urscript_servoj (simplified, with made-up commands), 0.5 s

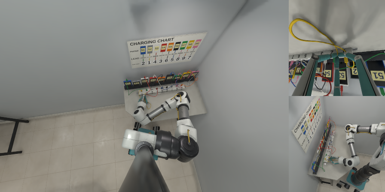R joints 66 7 -127 124 6 -110 69, 424 87 42, 80 0 -61, 30 87 40, 1, tips 0 -5 201, 6 5 202, -7 5 200. Torso joints 429. Base. Camera 37 7 1078, 35 7 -93, 20 -98 0
servoj([1.1560, 0.1201, -2.2196, 2.1630, 0.1133, -1.9278, 1.2080])
rq_move(253)
set_thumb([0.000, -0.005, 0.201])
set_index([0.006, 0.005, 0.202])
set_middle([-0.007, 0.005, 0.200])
set_torso([0.429])
set_base([0.000, 0.000, 0.0000])

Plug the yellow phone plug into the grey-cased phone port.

servoj([1.2022, 0.1806, -2.1074, 2.2711, 0.2592, -1.8737, 1.1099])
rq_move(255)
set_thumb([0.000, 0.003, 0.198])
set_index([-0.004, -0.002, 0.197])
set_middle([0.001, 0.000, 0.197])
set_base([0.000, 0.000, -0.0003])
